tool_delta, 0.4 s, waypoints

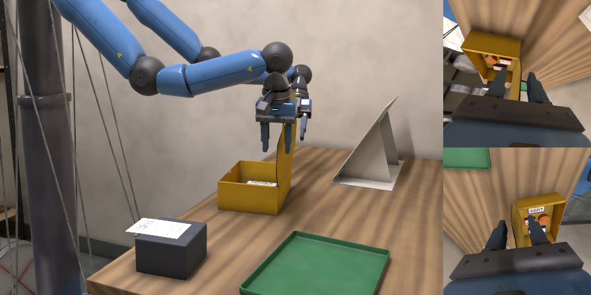R 141 255 1112, 6 98 20, -96 1 28, 45. L 233 290 1430, -16 81 -57, 96 -1 -28, 44. Base. Camera 454, 0 23 97, 100 -1 0

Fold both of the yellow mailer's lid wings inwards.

R500500500501500500460 L500500500499500500463
